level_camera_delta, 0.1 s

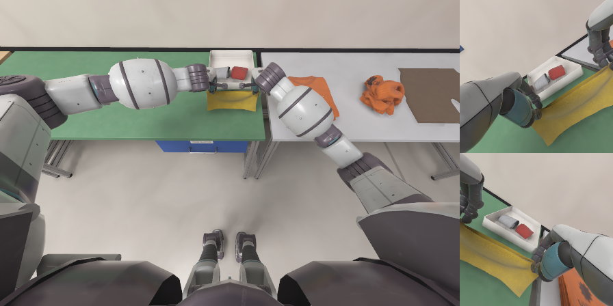R 126 566 647, 0 98 22, 3 -22 97, 0, tips 24 51 151, 29 73 155, 5 70 154. L -89 567 651, 1 98 22, -4 22 -98, 0, tips 23 -52 151, 33 -71 154, 5 -70 154. Base. Head 0 63. Camera 1514, 0 89 45, 100 0 0

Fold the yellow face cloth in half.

R501499490493500500500t502525489i500477490m501490495 L499499489492500500500t503472487i497520491m501511495 B500500500
